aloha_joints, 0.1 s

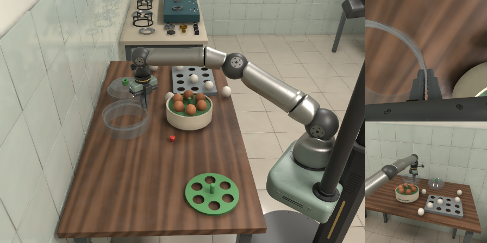R joints -4 64 52 41 -45 89 51, 696 244 77, 0 -1 -100, -26 -96 1, 4. Torso joints 405. Base. Camera -156 1086 872, 49 -64 -60, -79 -61 0
[-0.078, 1.109, 0.904, 0.718, -0.785, 1.547, 0.890, 0.04, 0.405, 0.000, 0.000, 0.000]

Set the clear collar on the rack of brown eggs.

[-0.085, 1.082, 0.923, 0.668, -0.781, 1.608, 0.869, 0.05, 0.405, 0.000, 0.000, 0.000]
